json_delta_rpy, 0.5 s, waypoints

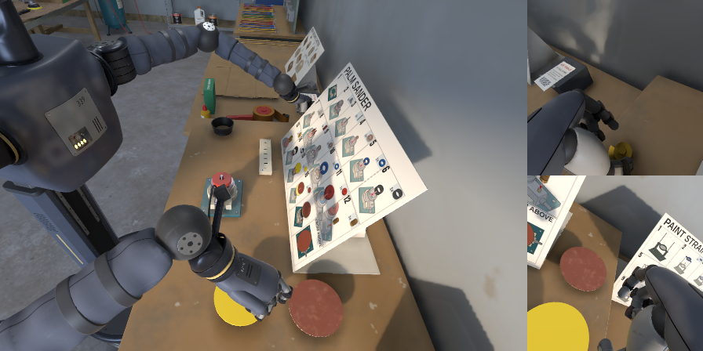R 602 -238 152, 0 0 -100, 100 0 0, 38, tips 15 11 114, 15 84 115, 6 43 74, -10 40 66, -21 39 59. L 653 559 51, 39 -12 -91, -30 -95 0, 24, tips 15 -20 125, 15 -74 126, 6 -44 74, -10 -41 66, -21 -39 60. Base. Camera 624 -430 656, -10 70 -70, 98 20 6

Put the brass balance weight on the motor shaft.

{"right": {"position": {"x": -0.2, "y": -0.2, "z": 0.2}, "grip": 0.40, "thumb": {"thumb_x": -0.1, "thumb_y": -0.1, "thumb_z": 0.0}, "index": {"index_x": 0.0, "index_y": -0.2, "index_z": 0.0}, "middle": {"middle_x": 0.0, "middle_y": 0.5, "middle_z": -0.5}, "ring": {"ring_x": -0.1, "ring_y": -0.2, "ring_z": 0.2}, "little": {"little_x": 0.3, "little_y": 0.0, "little_z": 0.0}}, "left": {"position": {"x": -1.4, "y": -0.4, "z": -33.7}, "rotation": {"roll": 0.0, "pitch": 0.0, "yaw": 0.5}, "grip": 0.26, "thumb": {"thumb_x": 0.1, "thumb_y": 0.0, "thumb_z": 0.0}, "index": {"index_x": 0.2, "index_y": -0.3, "index_z": 0.2}, "middle": {"middle_x": 0.0, "middle_y": 0.5, "middle_z": -0.2}, "ring": {"ring_x": -0.1, "ring_y": -0.3, "ring_z": 0.1}, "little": {"little_x": 0.5, "little_y": 0.2, "little_z": -0.6}}, "base": {"forward": 0.1, "left": 0.0, "turn_left": 0.0}}
